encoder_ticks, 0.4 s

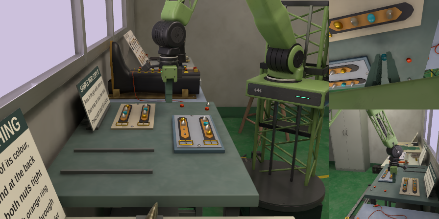R joints 14 36 117 0 28 33, 737 -164 839, 0 0 -100, -73 -69 0, 14. Torso joints 553. Base. Camera 1649 549 1181, -74 -60 -30, -62 78 0
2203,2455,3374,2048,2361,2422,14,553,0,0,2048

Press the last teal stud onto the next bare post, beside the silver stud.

2142,2466,3308,2048,2417,2483,0,553,0,0,2048
